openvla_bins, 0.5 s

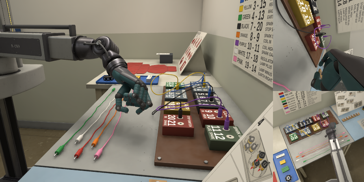R -15 67 578, -14 93 -33, 97 6 -25, 7, tips 18 30 104, 18 66 105, 7 37 86, -9 32 78, -18 32 70. Base. Camera 314, -2 -95 -30

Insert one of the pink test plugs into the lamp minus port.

74 170 85 76 121 139 16 128 128 128 128 128 128 128 128 128 128 128 128 128 128 128 128 128 128
